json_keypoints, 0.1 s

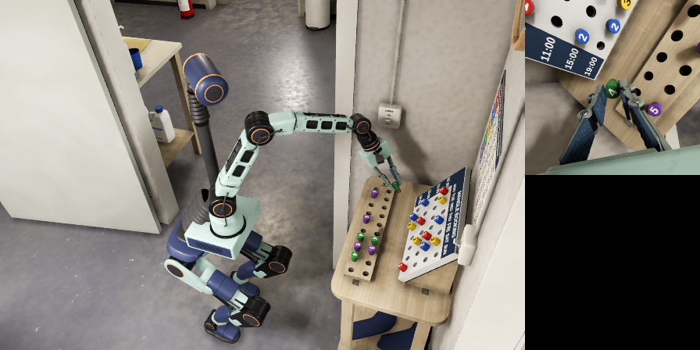R 626 257 898, 50 0 -87, -61 -71 -36, 24. Base. Camera 748 -1003 2115, -34 65 -68, 92 38 -10
{"arm": {"points": [565.4, 256.6, 1001.4, 639.0, 272.4, 905.4, 612.2, 241.4, 889.8]}, "base": [0.0, 0.0, 0.000]}

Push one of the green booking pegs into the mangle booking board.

{"arm": {"points": [562.2, 237.4, 986.5, 643.7, 244.3, 898.1, 632.6, 230.2, 889.1]}}
